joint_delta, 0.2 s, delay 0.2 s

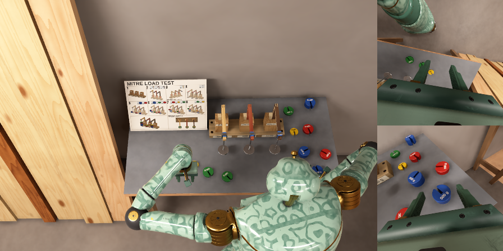R joints 62 52 -134 126 38 -128 13, 290 -352 69, 62 -49 -61, -61 -79 1, 78. L joints 71 69 -60 129 140 -131 91, 333 301 310, -7 0 -100, 27 96 -2, 48. Torso joints 419. Base. Camera -320 385 1961, 48 -9 -87, -26 -96 -5

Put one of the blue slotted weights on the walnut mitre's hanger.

R481491513461474538480500 L500499500500499500501500 B500500500
